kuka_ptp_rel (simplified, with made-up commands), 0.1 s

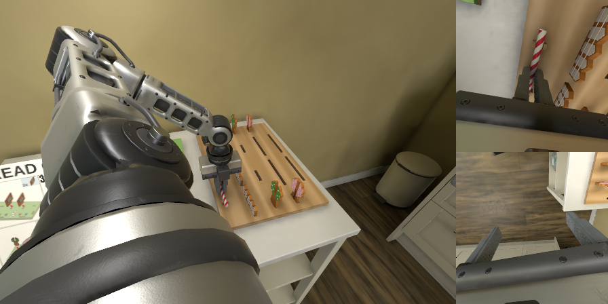R joints 115 5 -89 81 114 -97 77, 401 46 347, 0 0 -100, 0 100 0, 110. L joints 47 103 -85 118 80 -53 -82, 242 463 40, 1 0 -100, 98 -18 1, 9. Torso joints 406. Base. Head 64 39. Camera 78 77 520, 34 70 -63, 90 -44 0

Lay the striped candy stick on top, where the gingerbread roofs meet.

R: PTP_REL {A1 0.02, A2 0.08, A3 0.02, A4 0.13, A5 0.01, A6 0.02, A7 0.06}
L: PTP_REL {A1 0.44, A2 1.25, A3 0.94, A4 0.96, A5 0.98, A6 -1.12, A7 -0.57}
L: GRIP(0.2)
